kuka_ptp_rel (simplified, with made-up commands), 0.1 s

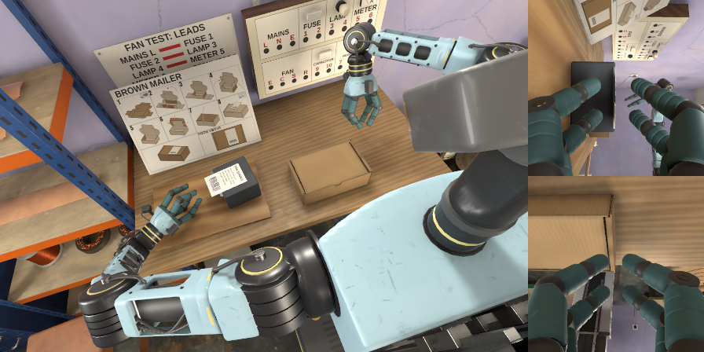R joints 91 27 -91 69 -71 106 -46, 483 -144 941, -42 4 -91, -1 -100 -5, 12, tips 18 -14 131, 19 14 131, -19 14 131, -19 -14 131. L joints 51 76 -99 66 27 77 -138, 468 395 865, 56 -83 1, 0 1 100, 28, tips 18 22 131, 19 -22 131, -19 -22 131, -19 22 131. Torso joints 652. Base. Camera -27 224 1559, 57 -6 -82, -28 -95 -12

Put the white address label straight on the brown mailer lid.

R: PTP_REL {A1 -0.01, A2 -0.08, A3 -0.01, A4 -0.12, A5 -0.01, A6 0.02, A7 -0.05}
R: GRIP(11.7)
L: PTP_REL {A1 0.02, A2 -0.07, A3 -0.03, A4 -0.10, A5 0.01, A6 0.03, A7 0.03}
L: GRIP(28.1)
